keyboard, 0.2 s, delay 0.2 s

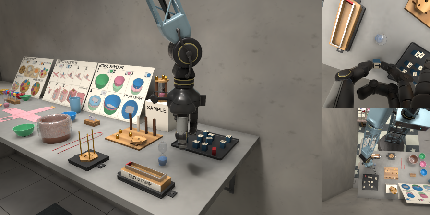R 68 320 712, 2 100 7, 18 -8 98, 17, tips 0 -20 176, 30 126 156, 0 20 178, -30 -25 119. Base. Camera 423, 0 29 96, 100 1 0

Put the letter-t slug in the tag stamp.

> a27 s36 e9 x15
